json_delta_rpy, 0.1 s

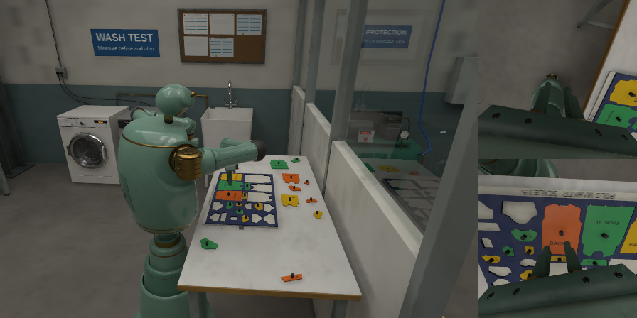R 380 72 97, 0 -1 -100, 29 96 -1, 26. L 291 448 124, 0 1 -100, 82 -57 -1, 26. Base. Camera -262 -1194 827, 45 81 -39, 88 -48 1

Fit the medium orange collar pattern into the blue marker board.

{"base": {"forward": -4.0, "left": -1.7, "turn_left": -2.3}}
